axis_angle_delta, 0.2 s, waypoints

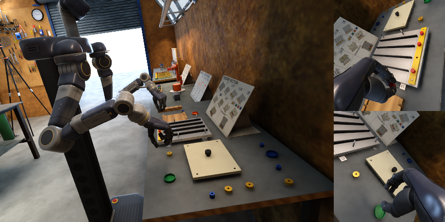R 401 -354 142, 1 0 -100, 94 34 1, 27, tips 15 25 124, 24 68 125, 6 68 125, -10 41 66, -21 39 59. L 404 146 121, -1 0 -100, -71 70 1, 5, tips 15 -34 124, 24 -54 126, 6 -56 125, -10 -42 56, -22 -41 51. Base. Camera 436 -1049 519, 1 94 -33, 99 -6 -14

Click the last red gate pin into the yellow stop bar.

right position: 0.0 0.0 0.0; thumb: 0.0 0.0 0.0; index: 0.0 0.0 0.0; middle: 0.0 0.0 0.0; ring: 0.0 0.0 0.0; little: 0.0 0.0 0.0
left position: -1.5 -8.9 -1.0; rotation: -0.33 -0.93 -0.18 0.5; gripper: 0.0; thumb: 0.2 -1.1 -0.3; index: -0.2 0.6 -0.2; middle: 0.0 0.5 -0.2; ring: 0.1 0.1 0.0; little: 0.0 0.0 0.0
base: 0.0 0.0 0.0
